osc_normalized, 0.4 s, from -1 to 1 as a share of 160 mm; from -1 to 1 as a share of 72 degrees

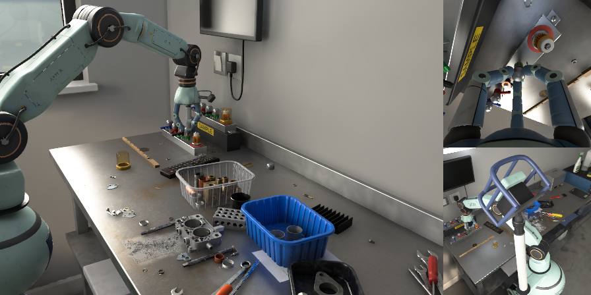R 569 201 69, 1 1 -100, -100 -10 -1, 19, tips 0 -15 147, 16 9 146, -16 9 146. Base. Camera -55 -1033 488, 49 80 -34, 85 -52 1

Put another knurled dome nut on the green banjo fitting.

[0.000, 0.000, -0.043, 0.000, 0.000, 0.000, 0.94, 0.000, 0.000, 0.000, 0.000, 0.000, 0.000, 0.000, 0.000, 0.000, 0.000, 0.000, 0.000]
